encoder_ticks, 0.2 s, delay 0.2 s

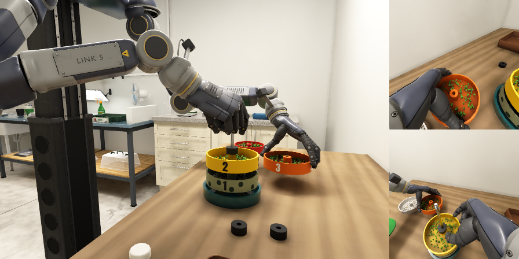R joints 60 40 -94 109 33 -53 60, 471 -37 179, 0 58 -81, 100 0 0, 27, tips 15 17 124, 15 76 125, 7 43 74, -10 40 66, -22 39 60. L joints 16 33 -14 57 48 -65 -23, 597 138 72, -15 -45 -88, -95 31 0, 96, tips 15 25 116, 21 -117 118, 4 -116 120, -12 -112 118, -28 -107 101. Torso joints 723. Base. Camera 605 -563 268, -38 91 -16, 92 38 -1
2727,2499,977,3285,2423,1450,2728,27,15,17,124,15,76,125,7,43,74,-10,40,66,-22,39,60,2234,2428,1889,2692,2589,1307,1789,96,15,25,116,21,-117,118,4,-116,120,-12,-112,118,-28,-107,101,723,0,0,2048

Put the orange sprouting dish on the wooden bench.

2715,2485,975,3277,2403,1454,2734,28,15,18,124,15,77,125,7,43,73,-10,40,66,-21,39,60,2231,2427,1891,2671,2595,1322,1773,96,14,23,117,19,-110,121,5,-112,121,-12,-107,120,-28,-107,101,723,0,0,2048
